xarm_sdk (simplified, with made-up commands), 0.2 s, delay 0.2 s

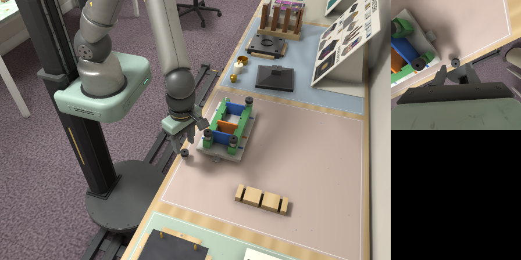R 408 -172 61, 0 0 -100, -43 -90 0, 46. Camera 661 -758 754, -25 66 -71, 94 33 -2
arm.set_servo_cartesian([407.6, -172.2, 61.4, -179.7, 0.0, -25.2])
arm.set_gripper_position(356)

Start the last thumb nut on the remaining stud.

arm.set_servo_cartesian([407.6, -172.0, 57.2, -179.7, -0.1, -25.3])
